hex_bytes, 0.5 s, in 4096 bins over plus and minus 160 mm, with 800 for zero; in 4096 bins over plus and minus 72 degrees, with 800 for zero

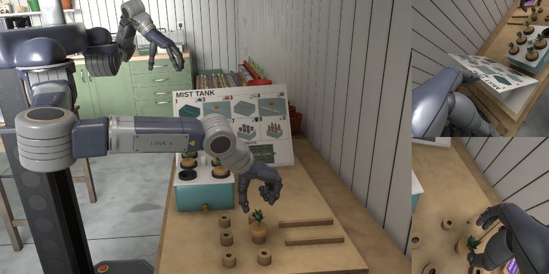R 95 442 675, 0 100 0, 87 0 50, 52, tips 15 13 124, 24 81 125, 6 81 125, -10 40 66, -22 40 59. L -167 199 1228, 0 100 0, -92 0 40, 96, tips 15 12 123, 21 -106 124, 4 -106 125, -13 -107 122, -28 -104 102. Base. Camera 560, -2 37 93, 100 6 0

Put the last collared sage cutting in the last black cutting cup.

7C17F888B800800800736800800800800800800800800800800800800800800800800800800800800800000800800800800800800800800800800800800800800800800800800
